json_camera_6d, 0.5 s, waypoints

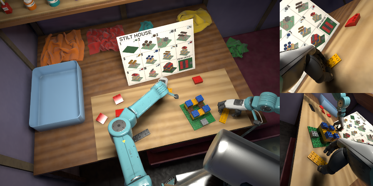R 453 100 1066, 6 46 89, -88 -39 26, 47, tips 15 16 124, 24 77 125, 7 77 125. L 136 -16 1195, 7 46 89, -14 88 -45, 9, tips 18 -29 107, 18 -62 108, 6 -44 74. Base. Camera 1851, -7 -46 -89
{"right": {"position": [0.453, 0.100, 1.066], "rotation": [-0.464, 0.798, -0.384, -0.884, -0.388, 0.262], "gripper": 0.047, "thumb": [0.015, 0.016, 0.124], "index": [0.024, 0.077, 0.125], "middle": [0.007, 0.077, 0.125]}, "left": {"position": [0.136, -0.016, 1.195], "rotation": [0.988, 0.095, -0.123, -0.140, 0.884, -0.446], "gripper": 0.009, "thumb": [0.018, -0.029, 0.107], "index": [0.018, -0.062, 0.108], "middle": [0.006, -0.044, 0.074]}, "base": [0.000, 0.000, 0.000]}

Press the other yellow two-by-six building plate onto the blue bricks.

{"right": {"position": [0.452, 0.101, 1.067], "rotation": [-0.465, 0.798, -0.384, -0.883, -0.387, 0.264], "gripper": 0.047, "thumb": [0.015, 0.015, 0.124], "index": [0.024, 0.077, 0.125], "middle": [0.006, 0.078, 0.125]}, "left": {"position": [0.136, -0.016, 1.196], "rotation": [0.988, 0.095, -0.123, -0.140, 0.884, -0.446], "gripper": 0.000, "thumb": [0.017, -0.034, 0.104], "index": [0.019, -0.056, 0.105], "middle": [0.006, -0.044, 0.071]}, "base": [0.000, 0.000, 0.000]}
